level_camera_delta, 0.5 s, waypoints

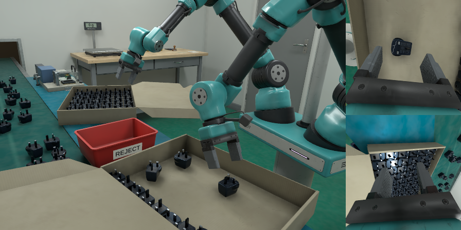R -207 248 1150, -40 91 -12, -79 -41 -45, 50. L 155 365 645, 27 87 -42, -83 -1 -55, 76. Camera 464, 1 34 94, 100 -3 0

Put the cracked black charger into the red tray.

R500500500 L513569485500497499500
